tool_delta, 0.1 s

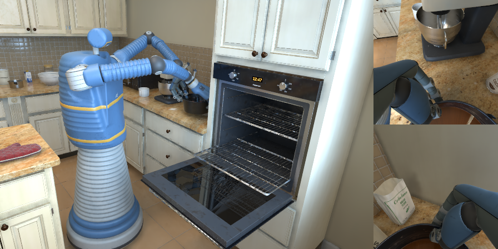R 208 583 2061, 25 80 54, 83 11 -54, 0, tips 25 62 197, 33 86 199, 7 84 198, -22 82 194. L 11 585 2212, 56 83 -1, 68 -46 -57, 0, tips 24 -62 197, 40 -85 199, 7 -88 199, -22 -83 194. Camera 1625, 1 35 93, 100 -4 0

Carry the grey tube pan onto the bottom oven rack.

R491496486500501499500t510546477i502474488m501488494r500501500 L490500487497500500501t510455478i495526488m501515493r500500500
